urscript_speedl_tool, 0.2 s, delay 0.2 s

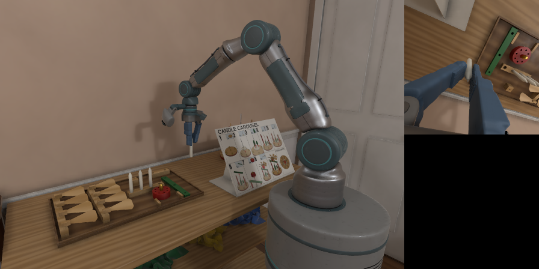R -58 319 1074, -1 100 0, -74 -1 -67, 12. Base. Camera 507, 0 25 97, 100 0 0

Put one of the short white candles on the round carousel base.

speedl(in_tool([0.029, -0.243, -0.014, 0.01, 0.00, -0.15]), a=5)
rq_move(254)
set_base([0.000, 0.000, 0.00])
